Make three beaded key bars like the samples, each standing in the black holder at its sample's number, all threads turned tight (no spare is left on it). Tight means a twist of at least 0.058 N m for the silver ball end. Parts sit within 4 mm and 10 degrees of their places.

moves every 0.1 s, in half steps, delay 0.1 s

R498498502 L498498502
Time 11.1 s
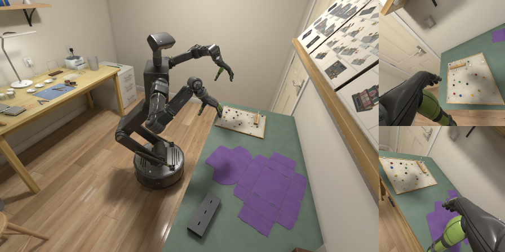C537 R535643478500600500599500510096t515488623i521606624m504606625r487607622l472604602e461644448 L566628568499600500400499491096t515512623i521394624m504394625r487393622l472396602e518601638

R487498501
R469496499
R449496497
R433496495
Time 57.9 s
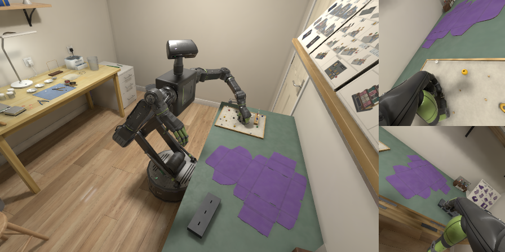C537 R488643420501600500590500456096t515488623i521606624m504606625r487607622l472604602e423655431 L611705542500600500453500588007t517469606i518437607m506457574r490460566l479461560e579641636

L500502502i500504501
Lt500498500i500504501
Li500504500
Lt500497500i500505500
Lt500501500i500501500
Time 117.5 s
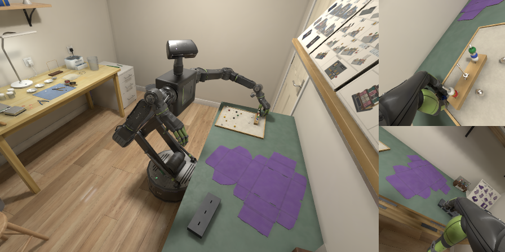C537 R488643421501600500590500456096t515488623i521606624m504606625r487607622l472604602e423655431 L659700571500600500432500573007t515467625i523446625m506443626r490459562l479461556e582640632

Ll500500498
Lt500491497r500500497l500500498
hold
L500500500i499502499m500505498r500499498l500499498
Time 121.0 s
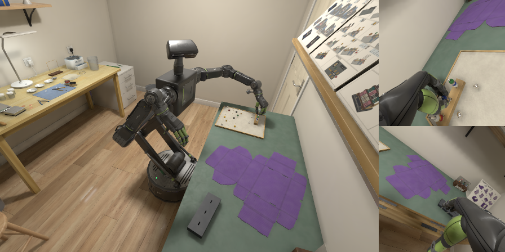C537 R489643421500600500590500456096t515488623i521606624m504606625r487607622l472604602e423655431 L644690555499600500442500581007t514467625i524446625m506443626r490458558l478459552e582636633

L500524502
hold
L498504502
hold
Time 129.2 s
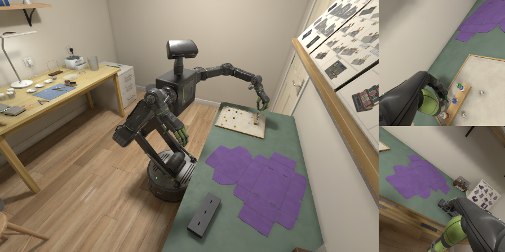C537 R489643421500600500590500456096t515488623i521606624m504606625r487607622l472604602e423655431 L644678556500600500432500573008t515467624i524444626m507444625r490458557l479458552e581631634

hold
Li500502499m499505497r500499500
hold
hold
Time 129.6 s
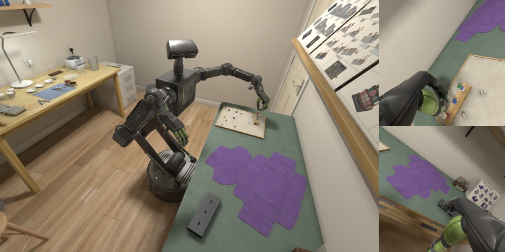C537 R489643420500600500590500456096t515488623i521606624m504606625r487607622l472604602e423655431 L645678556500600500432500573007t515467624i524444625m506445625r490458558l479458552e581631634

Lt500494498m500504498
Lt500495499m500503499r500500501l500501500
L498498502i499501500l500501501
hold
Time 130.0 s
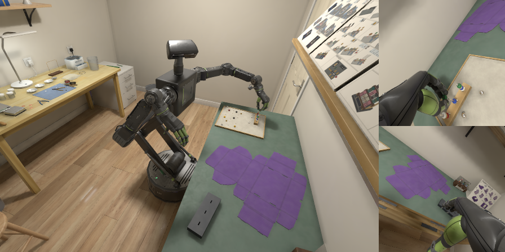C537 R489643420500600500590500456096t515488623i521606624m504606625r487607622l472604602e423655431 L644678556500600500432500573008t515467625i524444625m506444625r490458558l478459553e581631634

Lr500501501
hold
hold
L500508502
L500516502
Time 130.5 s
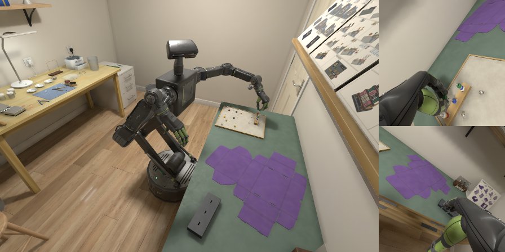C537 R489643420500600500590500456096t515488623i521606624m504606625r487607622l472604602e423655431 L644678556500600500432500573008t515467625i524444626m506444625r490459559l478459553e581631634

L500518502e500500498
L500514500e500498500
hold
hold
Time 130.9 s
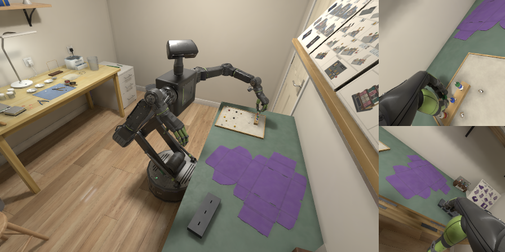C537 R489643420500600500590500456096t515488623i521606624m504606625r487607622l472604602e423655431 L644681556500600500432500573008t515467625i524444626m506444625r490459559l478459553e581631634

hold
L500518502
L500536502
L500538502
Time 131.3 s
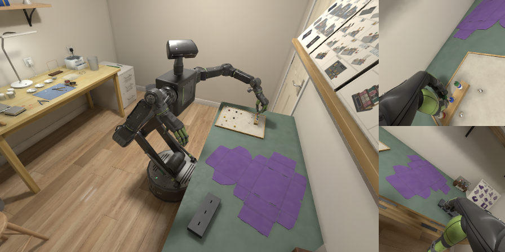C537 R488643420500600500590500456096t515488623i521606624m504606625r487607622l472604602e422655431 L644686556500600500432500573008t515467625i524444626m506444625r490459559l478459553e581633634

L500528500
L500514500
L500504502
hold
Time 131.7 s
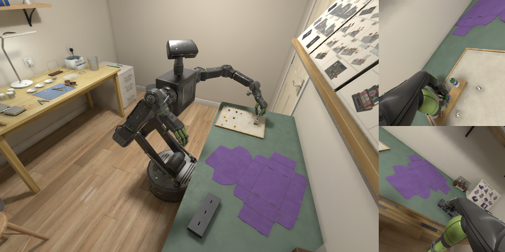C537 R489643420500600500590500456096t515488623i521606624m504606625r487607622l472604602e422655431 L644689556500600500432500573008t515467625i524444626m506444625r490459559l478459553e581634634

hold
Lt499496499m500503499
Lt500499500i500501500m500501500
Lt500501500i500499500m500499500
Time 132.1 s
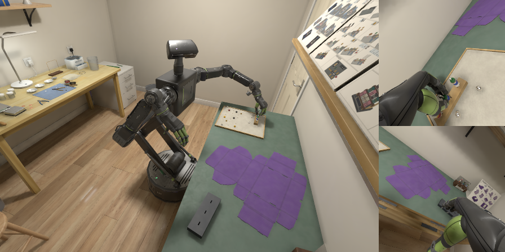C537 R489643420500600500590500456096t515488623i521606624m504606625r487607622l472604602e422655431 L644689556500600500432500573009t515468625i524444626m506444625r490459559l478459553e581634634

Lt500503500i500496500m500497500
Lt500505500i500494500m500495500
Lt500506500i500491500m500491500r500500502l500501502
Lt500502500i500494500m500493500r500501505l500501504
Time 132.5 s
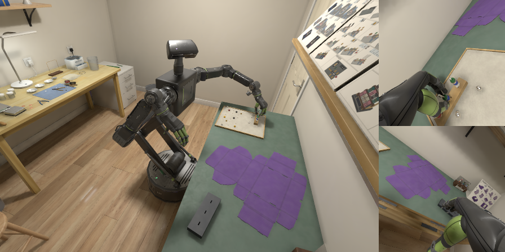C537 R489643420500600500590500456096t515488623i521606624m504606625r487607622l472604602e422655431 L644689556500600500432500573022t515473625i524436626m506436625r490459560l478460555e581634634

Lm500496500
Lr500501504l501500503
hold
L500496500
L500480500l500500501
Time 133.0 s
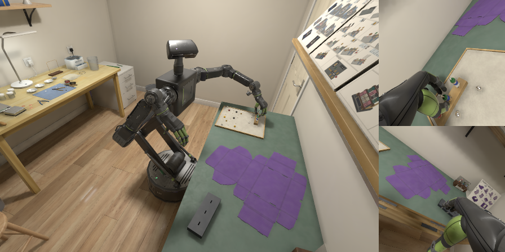C537 R489643420500600500590500456096t515488623i521606624m504606625r487607622l472604602e422655431 L644689556500600500432500573023t515473625i524434626m506434625r491460565l479460558e581634634

L498462500
L498452502
L498450502
L500458502
